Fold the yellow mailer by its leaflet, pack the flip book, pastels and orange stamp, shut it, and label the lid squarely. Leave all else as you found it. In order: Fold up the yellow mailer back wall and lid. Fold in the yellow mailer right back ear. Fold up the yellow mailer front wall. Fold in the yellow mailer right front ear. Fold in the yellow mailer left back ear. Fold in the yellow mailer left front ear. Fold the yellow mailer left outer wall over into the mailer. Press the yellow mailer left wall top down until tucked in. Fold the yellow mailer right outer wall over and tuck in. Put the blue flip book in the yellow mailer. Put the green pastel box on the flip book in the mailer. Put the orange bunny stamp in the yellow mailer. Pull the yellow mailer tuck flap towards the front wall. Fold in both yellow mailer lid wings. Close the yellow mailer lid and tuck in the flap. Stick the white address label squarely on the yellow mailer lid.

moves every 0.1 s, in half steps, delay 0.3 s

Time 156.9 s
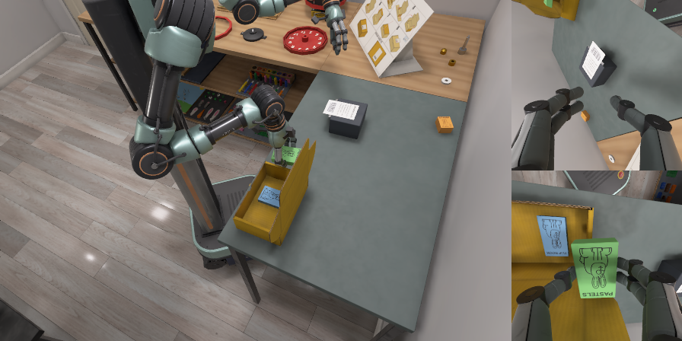C554 R506702405517598504533490594051t500465645i512533646m488533646e425645370 L561685515514567427488574566038t500528645i512473647m488473647e476647537

R473556454494508506500
R487564480
R494568494
R499556502
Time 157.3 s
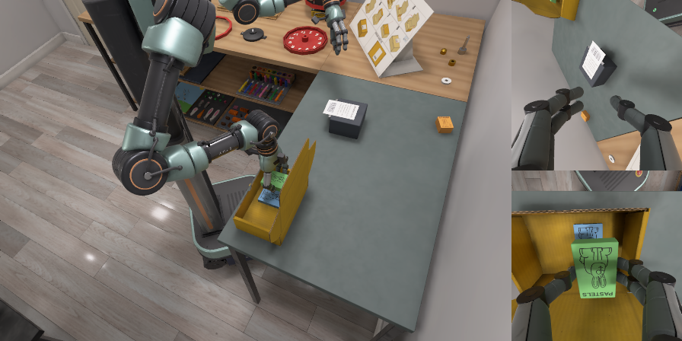C554 R497712389510599496542499591051t500465645i512533646m488533646e429630349 L561685515514567427488574566038t500528645i512473647m488473647e476647537

R498542503t500507499i500495500m500495500
R499520502t500502500i500498500m500498500
R497504501t500499500i500501500m500501500
Rt500498500i500502500m500502500
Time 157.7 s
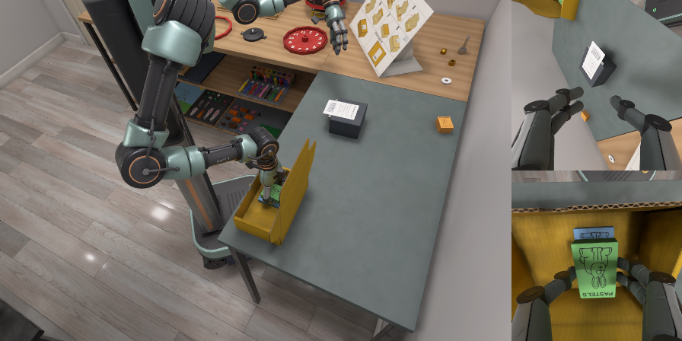C554 R496725387509599496543500590051t500465645i512533646m488533646e424636357 L561685515514567427488574566038t500528645i512473647m488473647e476647537

R497498501t500497500i500503500m500503500
Rt500496500i500504500m500504500
Rt500494500i500506500m500506500
hold
Rm500504500
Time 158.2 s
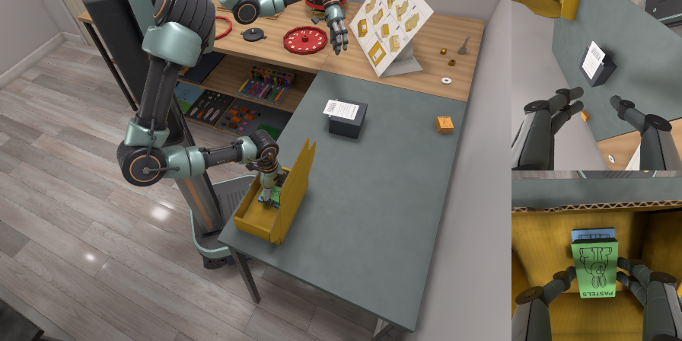C554 R496727387510599496543500590055t500463646i512535647m488535647e424638360 L561685515514567427488574566038t500528645i512473647m488473647e476647537

Ri500502500
hold
hold
hold
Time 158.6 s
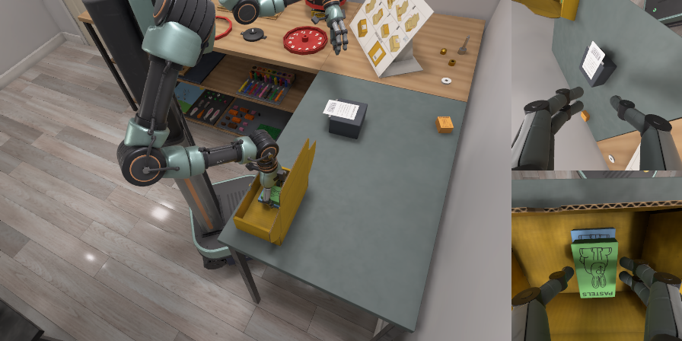C554 R496727387510599495543500590067t500457646i512541647m488541647e424638360 L561685515514567427488574566038t500528645i512473647m488473647e476647537

hold
R500500500
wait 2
R498498499
hold
R497494501 L497498505497496501500t500504500i500496500m500496500
R497470501 L499496528490480505500t500513500i500487500m500487500
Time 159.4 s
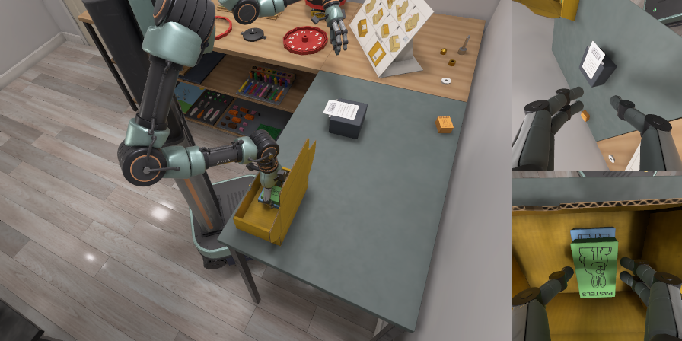C554 R496727387510599495543500590067t500457646i512541647m488542647e424638360 L561685515514567427488574566038t500528645i512473647m488473647e476647537

R497442501 L499496554480462509500t500520500i500480500m500480500
R497428501 L498494565476452508500t500516500i500484500
R497426501 L498494565474452507500
R498426499 L498494565475452510500
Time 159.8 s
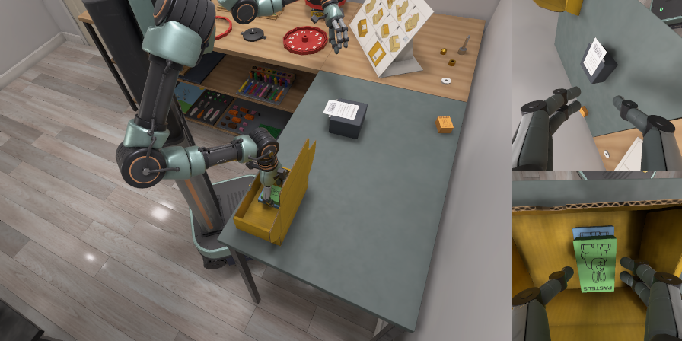C554 R496723387510599496543500590067t500457646i512541647m488542647e424637358 L561684519519564425479577560052t500535645i512466647m488466647e474648539

R500432500 L500494564475452510500
R500458500 L501494562475452510500
L501494562475452510500
R497496501 L498492563475452510500
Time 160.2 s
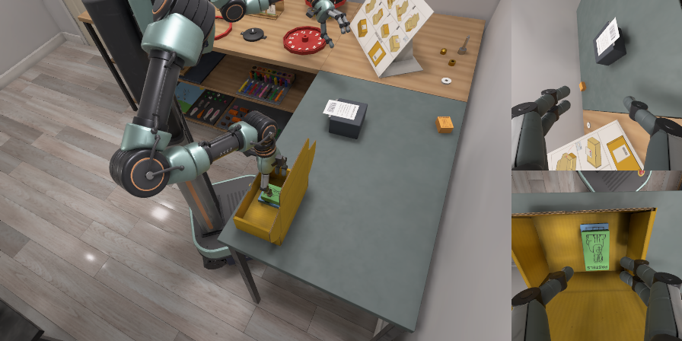C554 R496707387510599495543500590067t500457646i512541647m488542647e432624342 L562683533543552426456584533077t500548645i512454647m488453647e463650549

L497492564473450509500
L499492561476450508500
R498500499 L500492559476452508500
L500492559475452510500
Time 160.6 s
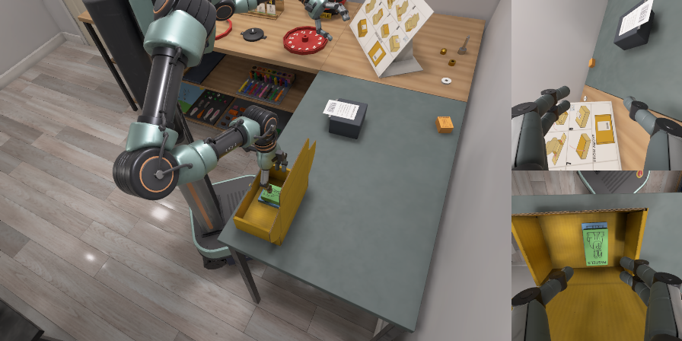C554 R496704387510599495543500590067t500457646i512541647m488542647e439618336 L563682547565542437444583498078t500548645i512454647m488453647e452651556

L503492559475452510500
L502492560476452508500
L500492559476452508500
L498492558475452510500
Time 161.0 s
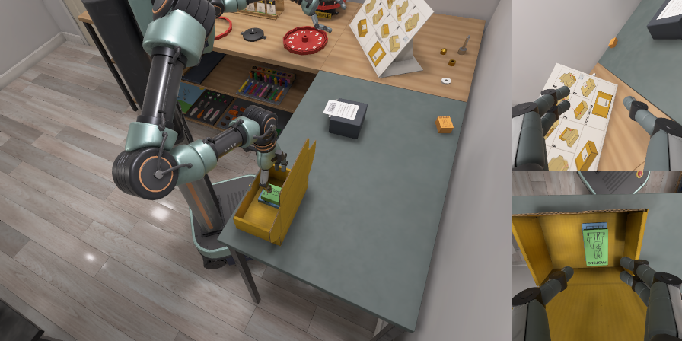C554 R496704387510599495543500590067t500457646i512541647m488542647e439618336 L563680561582537456445575462078t500548645i512454647m488453647e442651560

L501490558475450510500
L501490558475450510500
L501490558475452510500
L503490559474450512500
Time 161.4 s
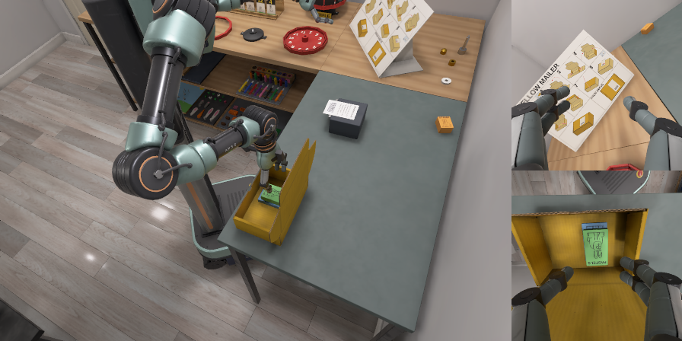C554 R496704387510599495543500590067t500457646i512541647m488542647e439618336 L564679575591538481460561432078t500548645i512454647m488453647e436651562

L503490559475450510500
L504490560475450510500
L504490560475450510500
L502490560475450510500
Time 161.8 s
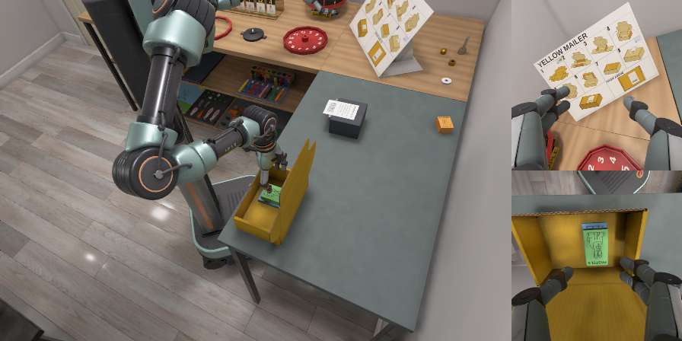C554 R496704387510599495543500590067t500457646i512541647m488542647e439618336 L565677588590543506485544412078t500548645i512454647m488453647e435650562

L502490560475450510500
L503488562475450510500
L504490560475450510500
L504490560474450512500
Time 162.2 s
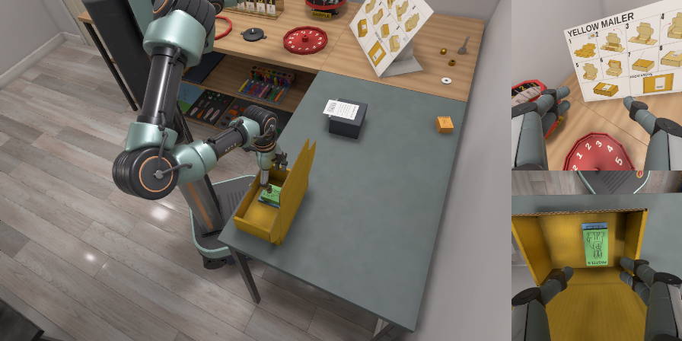C554 R496704387510599495543500590067t500457646i512541647m488542647e439618336 L565676602580553529516527405078t500548645i512454647m488453647e441650562

L504490560474450512500
L504490560475452510500
L503488562475452510500
L503488562476452511500
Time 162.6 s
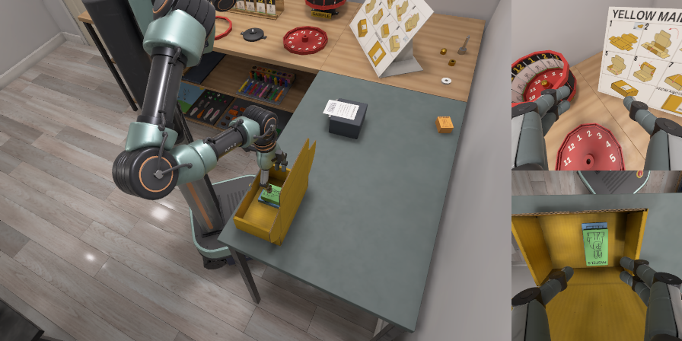C554 R496704387510599495543500590067t500457646i512541647m488542647e439618336 L566674616562566543549511413078t500548645i512454647m488453647e454646563

L504488557477454509500
L502492534487470506500
hold
L496498500499498502500
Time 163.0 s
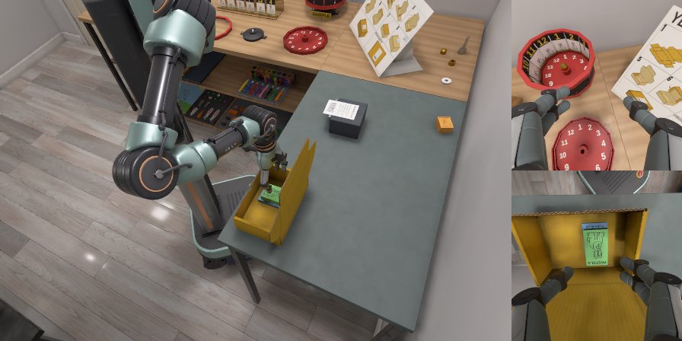C554 R496704387510599495543500590067t500457646i512541647m488542647e439618336 L567673629540578548576501435078t500548645i512454647m488453647e471637565

L496498500500500500500
hold
hold
L498498499
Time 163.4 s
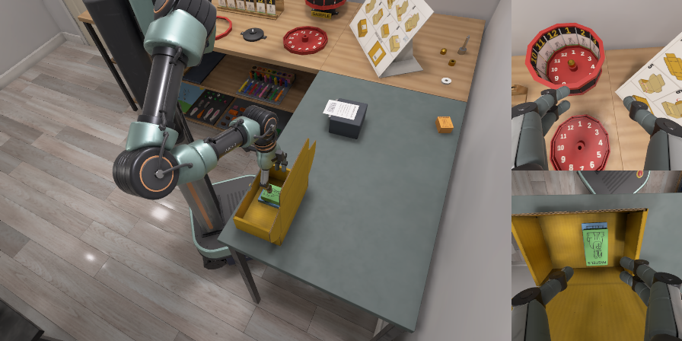C554 R496704387510599495543500590067t500457646i512541647m488542647e439618336 L567672632534581548582500442078t500548645i512454647m488453647e477631566

B500500495
B500500485
B500500475
B500500464
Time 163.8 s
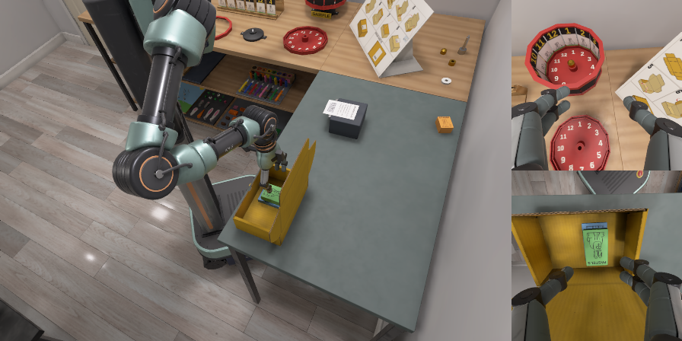C554 R496704387510599495543500590067t500457646i512541647m488542647e439618336 L567672632534581548582500442078t500548645i512454647m488453647e477631566

B500500455
B500500447
B500500440
B500500433
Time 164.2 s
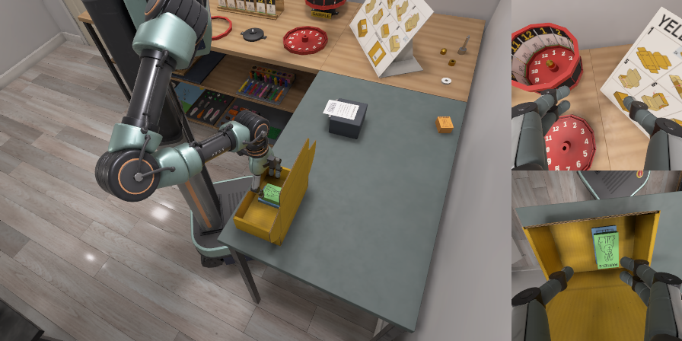C554 R490704382509599495550500586067t500457646i512541647m488542647e431618335 L581672619538581545576500435078t500548645i512454647m488453647e485631562

B500500428
B500500422
B500500420
B500500421
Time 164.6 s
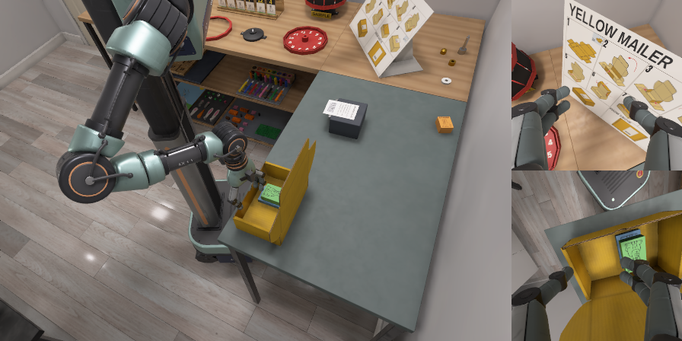C554 R475704372508599493566500576067t500457646i512541647m488542647e409618337 L609672588546581537563500422078t500548645i512454647m488453647e502631551

B500500421
B500500422
B500500425
B500500429
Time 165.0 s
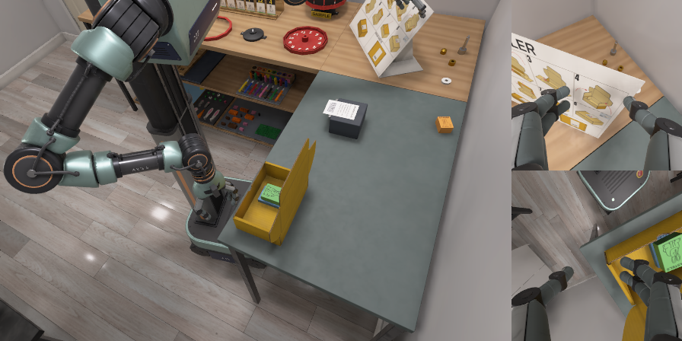C554 R452704363506599491582500558067t500457646i512541647m488542647e381618345 L634672541553581525543500409078t500548645i512454647m488453647e522631531

B500500436
B500500443
B500500451
B500500461
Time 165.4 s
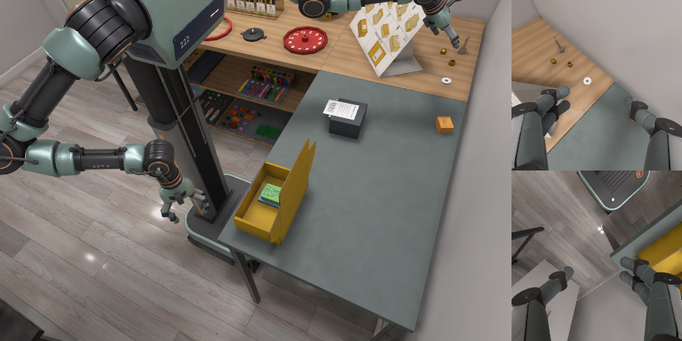C554 R431704360504599490592500538067t500457646i512541647m488542647e356618359 L647672494557581513522500402078t500548645i512454647m488453647e535631508

B500500469
B500500480
B500500490
hold
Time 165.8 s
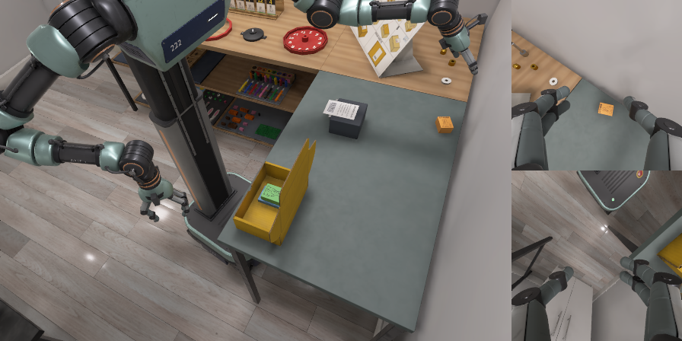C554 R417704361503599490597500525067t500457646i512541647m488542647e342618371 L650672463559581505508500400078t500548645i512454647m488453647e542631491

hold
hold
hold
hold
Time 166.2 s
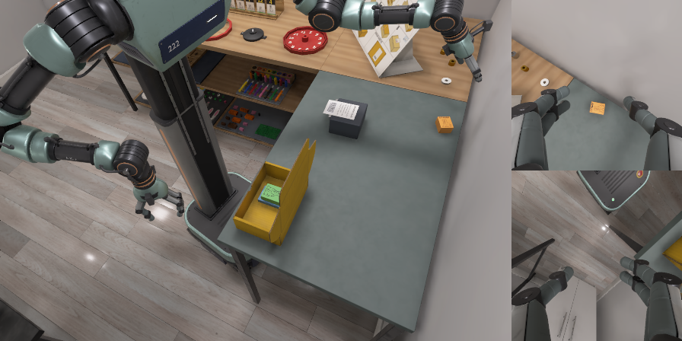C554 R414704361502599490597500522067t500457646i512541647m488542647e339618374 L650672457559581503505500400078t500548645i512454647m488453647e543631487

R497500501 L497498501
R499508502e500510500 L499506502e501508498
R499520502e500522500 L499518502e501520498
R499530502e501534498 L499532502e501532498
R499540502e501546506 L497540501e499540497
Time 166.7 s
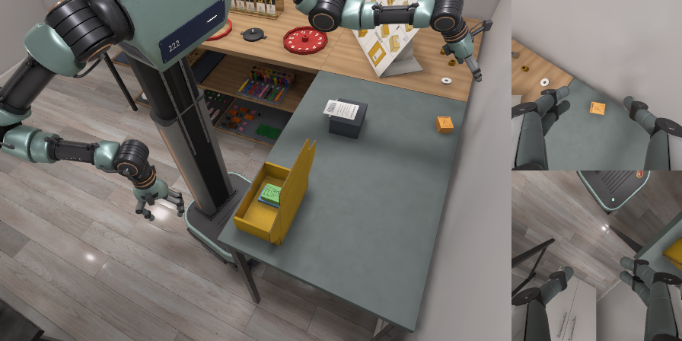C554 R415704361502599490597500523067t500457646i512541647m488542647e339618374 L650672458559581503505500400078t500548645i512454647m488453647e543631487

R499550502e501558520 L497550501e499544497
R497552501e503558518 L497550501e499544497
R497544501e501548506 L499544502e501542498
R499540502e501542498 L499538502e501540498
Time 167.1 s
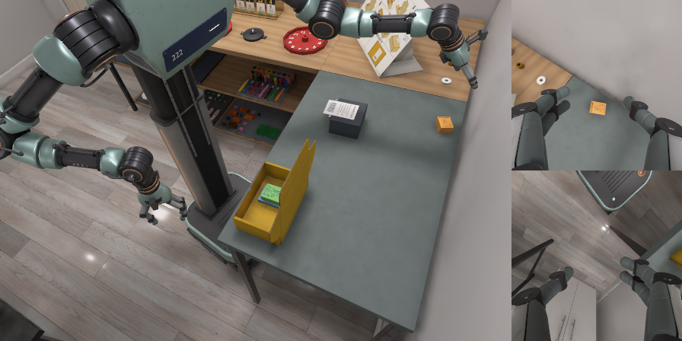C554 R415712362502599490597500523067t500457646i512541647m488542647e339625375 L650681458559581503505500400078t500548645i512454647m488453647e543637487

R499540502e501544498 L499538502e501542498
R499542502e501546503 L499540502e501542498
R497544501e501546503 L499542502e501542498
R497540501e501542498 L497538501e501540498
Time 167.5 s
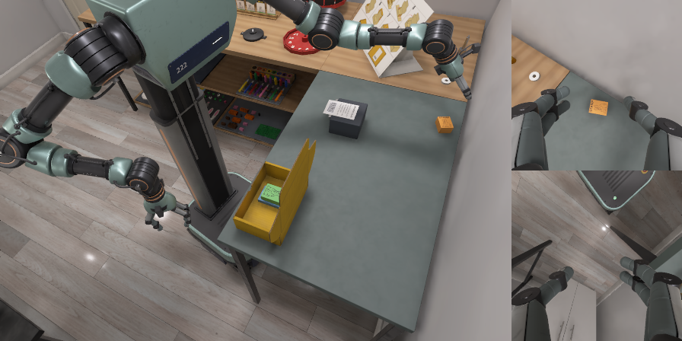C554 R415722362502599490597500522067t500457646i512541647m488542647e339636378 L650691458559581503505500400078t500548645i512454647m488453647e543647487

R499536502e500538496 L497536501e501540498
R499540502e502544501 L497540501e501540498
R497542501e500544500 L499540502e501542498
R499540502e500542500 L499538502e501540498
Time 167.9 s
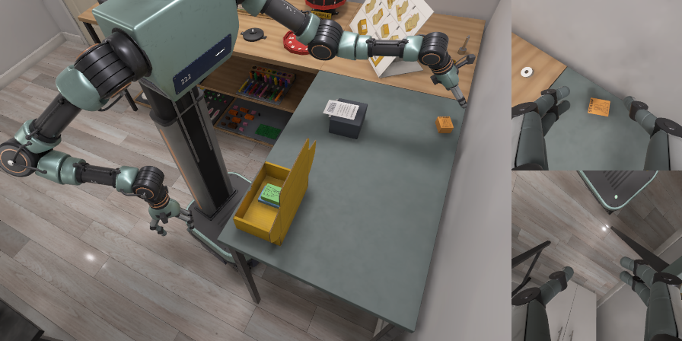C554 R414731361502599490597500522067t500457646i512541647m488542647e339645378 L650700458559581503505500400078t500548645i512454647m488453647e543656487

R499536502e500538493 L499536502e500540500
R500528500e501526477 L499526502e502540501
R498516499e501512477 L499514502e502526501
Re500504488
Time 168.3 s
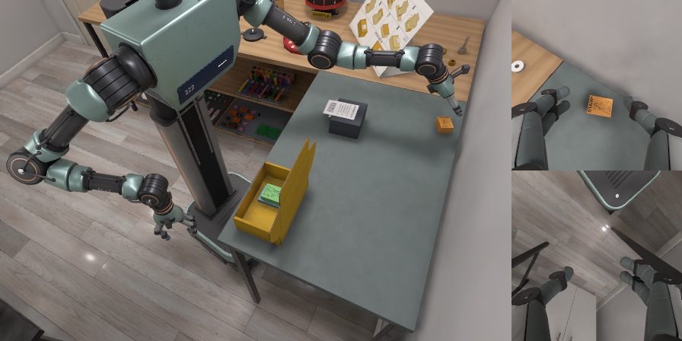C554 R415741362502599490597500522067t500457646i512541647m488542647e339654378 L650709458559581503505500400078t500548645i512454647m488453647e543665487

hold
hold
hold
R499500502
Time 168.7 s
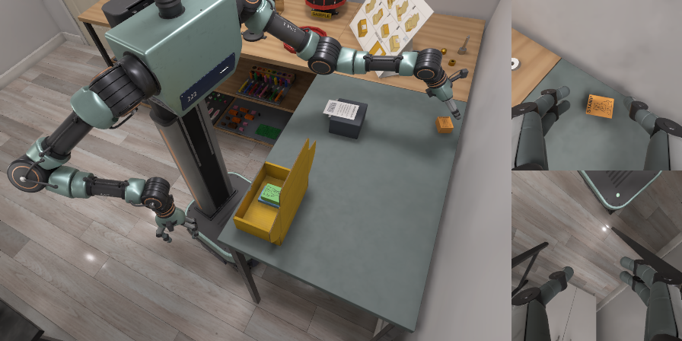C554 R415744361502599490597500523067t500457646i512541647m488542647e339657374 L651712457559581503505500400078t500548645i512454647m488453647e543671487

L497506493
L497516482500502500500
L498528477500504500500
L497540486
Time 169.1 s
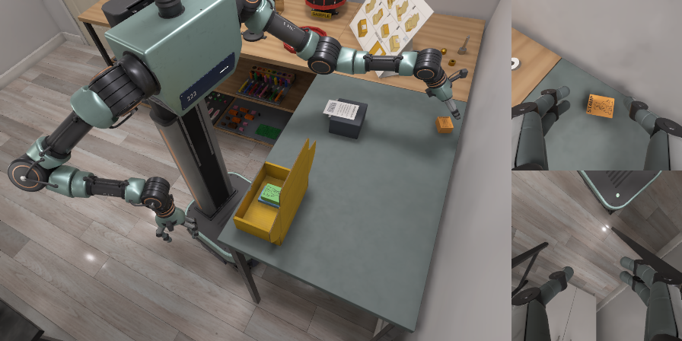C554 R415744362502599490597500522067t500457646i512541647m488542647e339658374 L650712458559581503505500400078t500548645i512454647m488453647e543671487

L498538496
L499520502
hold
hold
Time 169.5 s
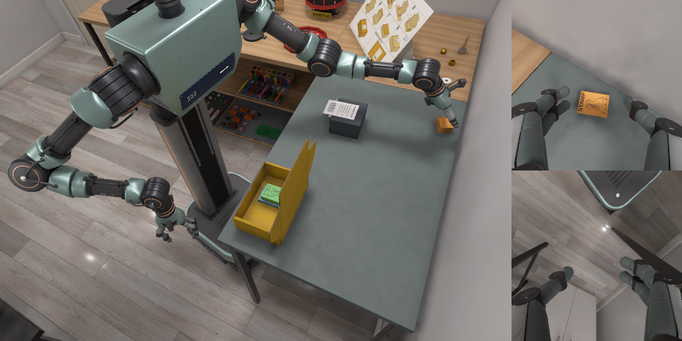C554 R415744361502599490597500522067t500457646i512541647m488542647e339658375 L650720454559581502503500400078t500548645i512454647m488453647e542670483

L495520508500512500500m500501500
L494540513500522500500
L495546511500516500500
L497540505
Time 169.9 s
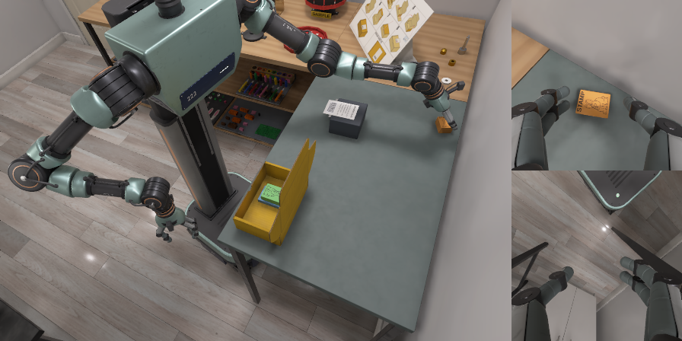C554 R414744362502599490597500522067t500457646i512541647m488542647e339658375 L650721454559581501502500400078t500548645i512454647m488453647e542671483

L497522501498502499500
hold
hold
Lt500496500i500504500m500504500
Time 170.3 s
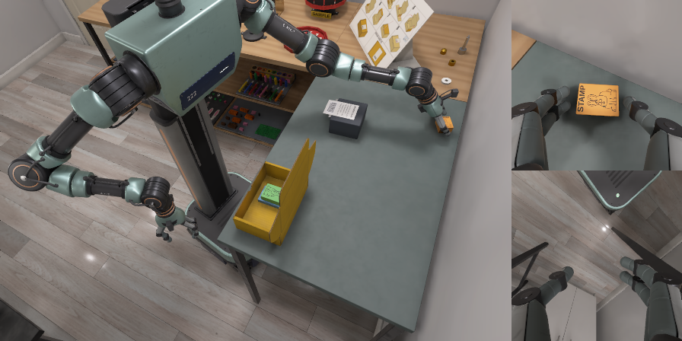C554 R415744362502599490597500522067t500457646i512541647m488542647e339658375 L650731455559581496493500400077t500548645i512454647m488453647e541672485

Lt500488500i500512500m500512500
hold
Lt500488500i500512500m500512500
Lt500499500i500501500m500501500
